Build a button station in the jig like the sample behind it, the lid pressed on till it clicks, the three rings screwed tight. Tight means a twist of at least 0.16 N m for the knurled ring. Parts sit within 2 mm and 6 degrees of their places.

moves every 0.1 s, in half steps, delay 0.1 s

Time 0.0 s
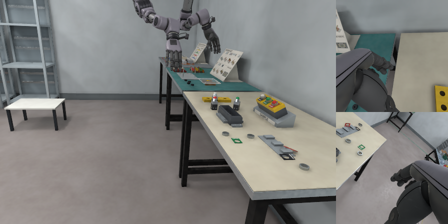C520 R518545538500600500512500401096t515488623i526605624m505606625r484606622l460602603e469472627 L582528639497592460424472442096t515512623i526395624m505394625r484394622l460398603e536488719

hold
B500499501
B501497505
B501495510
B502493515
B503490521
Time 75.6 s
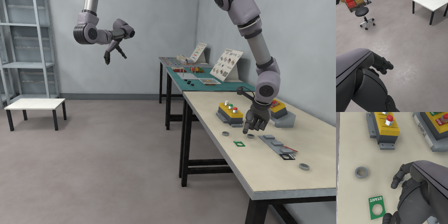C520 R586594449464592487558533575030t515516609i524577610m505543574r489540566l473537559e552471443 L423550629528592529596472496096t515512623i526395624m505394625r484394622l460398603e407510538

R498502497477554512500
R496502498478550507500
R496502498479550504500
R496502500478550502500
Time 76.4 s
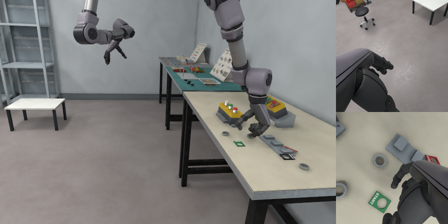C520 R584594449447585494585553498030t515516609i524577610m505543574r489540566l473537559e542474438 L423550629528592529596472496096t515512623i526395624m505394625r484394622l460398603e407510538

R492500503471562488500
R494500502473560487500
R491502501473560484500
R491502501473560479500
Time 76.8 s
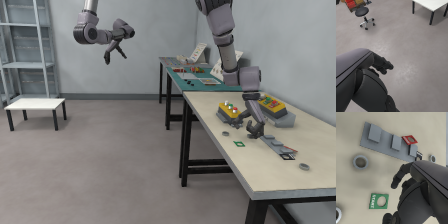C520 R583594449453588498579542455030t515516609i524577610m505543574r489540566l473537559e538477439 L423550629528592529596472496096t515512623i526395624m505394625r484394622l460398603e407510538

R489500502474558474500
R488500503475558471500
R486500504477556467500
R487502506479556463500
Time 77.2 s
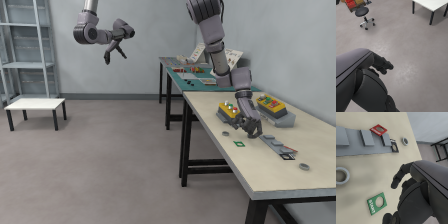C520 R581594449469595498557517419030t515516609i524577610m505543574r489540566l473537559e532484443 L423550629528592529596472496096t515512623i526395624m505394625r484394622l460398603e407510538

R486502504483550461500
R484502505483548459500
R484502505487542461500
R486502504490532466500
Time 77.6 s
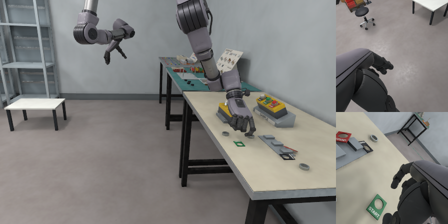C520 R579595450496600492522493403030t515516609i524577610m505543574r489540566l473537559e524492448 L423550629528592529596472496096t515512623i526395624m505394625r484394622l460398603e407510538

R490502504495524473500
R492502503496518479500
R496502500497510488500
hold
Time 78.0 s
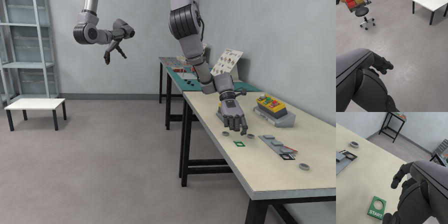C520 R578595451516598485499485401030t515516609i524577610m505543574r489540566l473537559e519497452 L423550629528592529596472496096t515512623i526395624m505394625r484394622l460398603e407510538

R500500500
hold
hold
R502506499504500502500
R506512498507500507500
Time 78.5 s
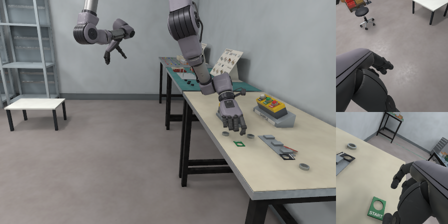C520 R578596451516598486499486401030t515516609i524577610m505543574r489540566l473537559e519497452 L423550629528592529596472496096t515512623i526395624m505394625r484394622l460398603e407510538

R511520495512498516500
R513528494517498520500
R512532493516500518500
R508532495514500515500
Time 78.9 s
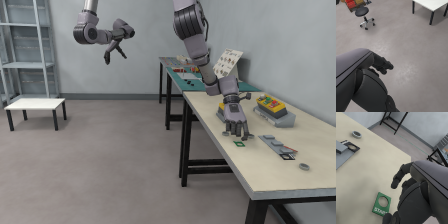C520 R580601450504600496500496400030t515516609i524577610m505543574r489540566l473537559e525496453 L423550629528592528596472496096t515512623i526395624m505394625r484394622l460398603e407510538

R504526500508500509500
R502518499
R498512501
hold
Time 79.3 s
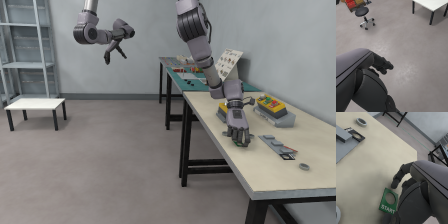C520 R580605450500600500500500400030t515516609i524577610m505543574r489540566l473537559e527498455 L423550629528592529596472496096t515512623i526395624m505394625r484394622l460398603e407510538

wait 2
Rt500503500i500497500
Rt500504500i499495500
Rt500504500
Rt500505500i499495500
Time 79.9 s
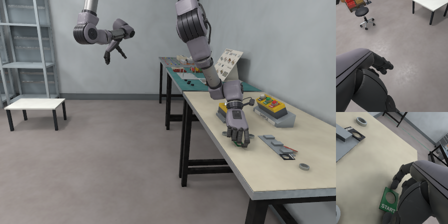C520 R580606450500600500501500400025t515518609i523574610m505543574r489540566l473537559e526498456 L423550629528592529596472496096t515512623i526395624m505394625r484394622l460398603e407510538

Rt500504500i499495500
Rt500504500i499495500
Rt501501499i500498499
Rt501503498i500496497m500500497r500501498l500500498
R500502500r500500497
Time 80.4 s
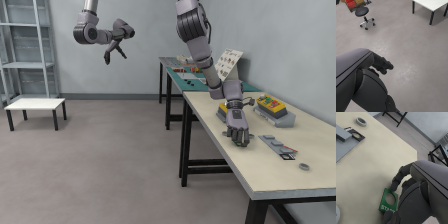C520 R580606450500600500500500400022t515520609i523571610m505543574r489540566l473537559e526498456 L423550629528592529596472496096t515512623i526395624m505394625r484394622l460398603e407510538

R500502500t500505499i499495499m500500497l500500497
Rm500500497r500500497
R500502500m500500497r500500497l500500498
R500504500m500500497l500500498
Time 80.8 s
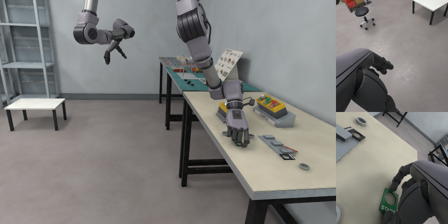C520 R580606450500600500500500400023t515519609i523571610m505543568r489540561l473537556e526498456 L423550629528592529596472496096t515512623i526395624m505394625r484394622l460398603e407510538

Rt501505499m500500497r500500497l500500498
R501502502
Rm500501498r500501498l500501498
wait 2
Rm500500499r500501499l500501499
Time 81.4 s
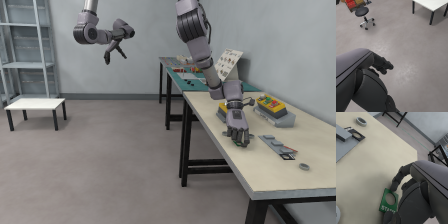C520 R580606450500600500500500400023t515519609i523571610m505544565r488541558l473539553e526499456 L423550629528592529596472496096t515512623i526395624m505394625r484394622l460398603e407510538

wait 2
R500492500
R499480503
R501464509500494500500
R503448519500488500500
